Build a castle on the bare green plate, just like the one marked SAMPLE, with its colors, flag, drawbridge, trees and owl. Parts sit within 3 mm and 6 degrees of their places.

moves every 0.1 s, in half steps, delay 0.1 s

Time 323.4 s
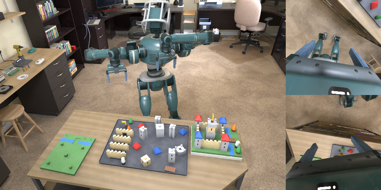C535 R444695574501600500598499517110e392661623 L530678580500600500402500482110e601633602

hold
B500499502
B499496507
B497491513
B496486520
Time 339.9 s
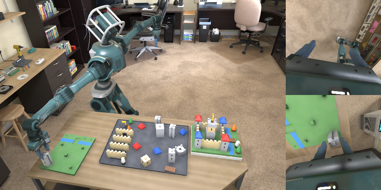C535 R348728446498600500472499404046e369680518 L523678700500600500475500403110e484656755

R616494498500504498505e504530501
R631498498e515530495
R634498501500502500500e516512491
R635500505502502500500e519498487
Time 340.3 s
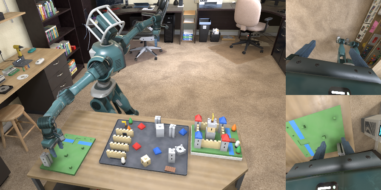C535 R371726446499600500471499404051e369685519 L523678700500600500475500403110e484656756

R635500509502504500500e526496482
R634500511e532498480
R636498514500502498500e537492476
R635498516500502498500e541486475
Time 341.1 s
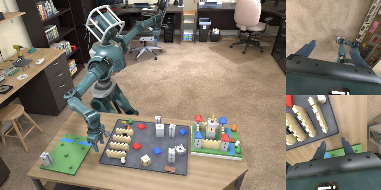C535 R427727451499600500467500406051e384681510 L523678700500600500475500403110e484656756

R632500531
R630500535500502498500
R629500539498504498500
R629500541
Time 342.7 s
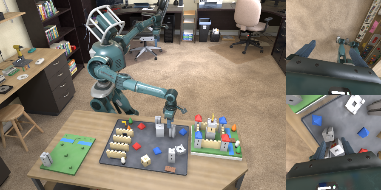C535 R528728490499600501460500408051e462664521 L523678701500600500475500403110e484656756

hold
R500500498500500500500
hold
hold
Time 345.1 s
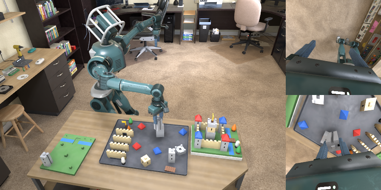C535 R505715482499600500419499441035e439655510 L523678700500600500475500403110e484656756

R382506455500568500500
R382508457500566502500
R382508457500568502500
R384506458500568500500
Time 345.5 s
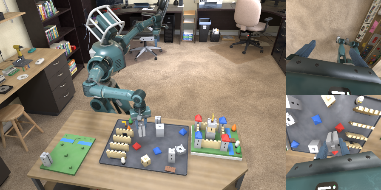C535 R480716473499600499401499486035e415661504 L523678700500600500475500403110e484656756

R382506455500568500500
R382506455500566502500
R384508458500566502500
R384508458500566500500
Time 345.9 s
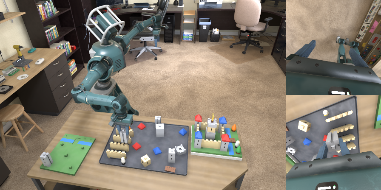C535 R455717464499600499406499535035e397672505 L523678700500600500475500403110e484656756

R382506455500568500500e452548519
R382506455500568502500
R386512458502566502500e460516519
R384514458502566502500e462502517
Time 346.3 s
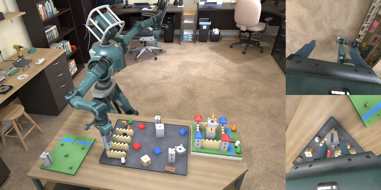C535 R431719455499600500434500576035e386682510 L523678700500600500475500403110e484656756

R384516456500568500500
R384518456498568500500
R384520456498566502500
R386520456498566502500
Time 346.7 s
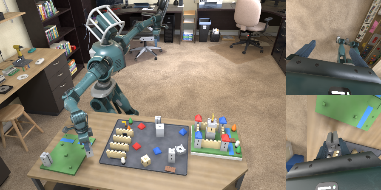C535 R406722446499600500478500598035e379683513 L523678700500600500475500403110e484656756

R392520457500562502500
R404520459500556500500
R434524471498540502500e518494489
R463528483498522502500
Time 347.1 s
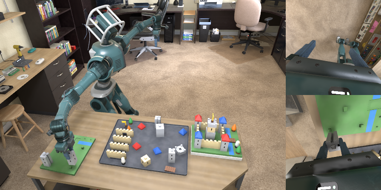C535 R383727438499600501522499598035e379681512 L523678700500600500475500403110e484656756

R485518491498508502500
hold
R502498498500500500500
R500500500
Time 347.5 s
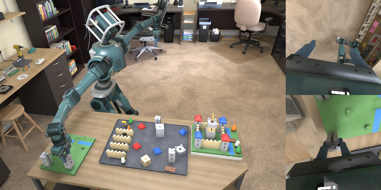C535 R380730437498600500528501596035e381681511 L523678700500600500475500403110e484656756

hold
hold
R502502500
R502506502
R500510502502498500500
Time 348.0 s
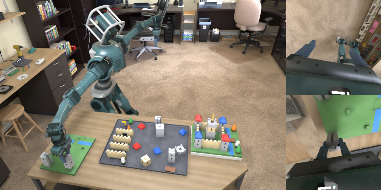C535 R380730437498600500528501596035e381681511 L523678700500600500475500403110e484656756

R500512500
R502512498500500500500
R500512500
R500512500
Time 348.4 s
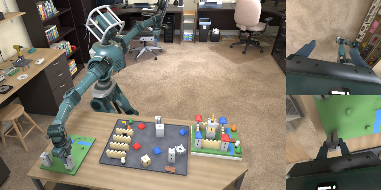C535 R381733437498600501527500596035e382681511 L523678700500600500475500403110e484656756

R500512500
R500510500
R500510500
R500510500
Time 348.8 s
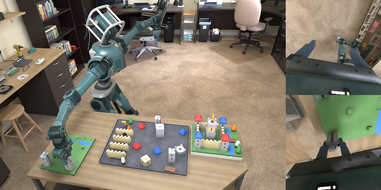C535 R381735437498600501527500596035e381682511 L523678700500600500475500403110e484656756

R500508500
hold
hold
R500502498
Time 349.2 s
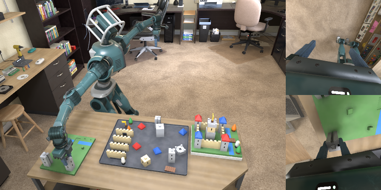C535 R380736437498600500527500596035e382682511 L523678701500600500475500403110e484656756

hold
hold
hold
R500500500
hold
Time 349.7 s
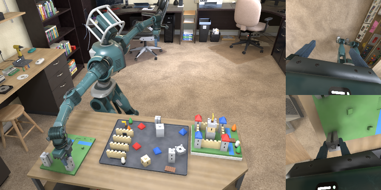C535 R380736437498600501527500596035e382682511 L523678701500600500475500403110e484656756

hold
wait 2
R500500500500500500510
hold
hold
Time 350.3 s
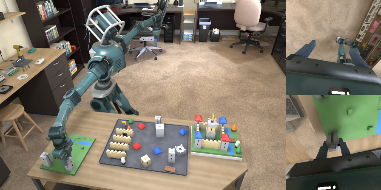C535 R380736437498600501527500596041e382682511 L523678700500600500475500403110e484656756

hold
R500490500
R500464500
R508448501
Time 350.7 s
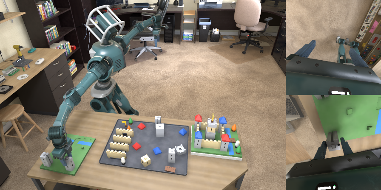C535 R380734437498600501527500596045e381682511 L523678700500600500475500403110e484656756

R523450506
R546466513
R574490518500498500500
R595508524500496500481e498518502
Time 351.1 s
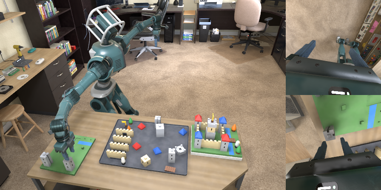C535 R387725438498600500527501596045e380680512 L523678700500600500475500403110e484656756

R605518526e504518503
R607518526e511510498
R607520526500498498500e516500493
R607520526e523494488
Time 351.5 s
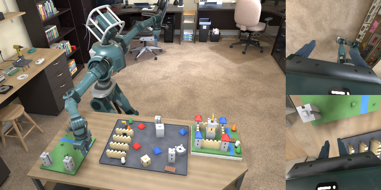C535 R409729444498600500525501597026e380683512 L523678700500600500475500403110e484656756

R607520526500498498500e527488487
R605518524e534480484
R603518524500498500500e540474483
R592518521
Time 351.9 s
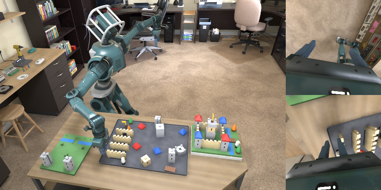C535 R431733449498600500524501597026e386681509 L523678700500600500475500403110e484656756

R568516517500498498500
R543512510
R520506504
hold
